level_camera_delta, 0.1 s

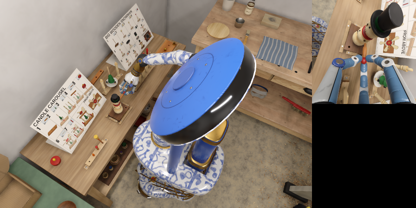R -198 1147 776, -50 80 -33, -74 -20 65, 10, tips 0 -13 146, 11 7 146, -11 6 146. Base. Camera 1281, 0 86 51, 100 0 0

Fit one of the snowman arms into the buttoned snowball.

R499499495499497499490t500510495i487493493m513493492 B500500500
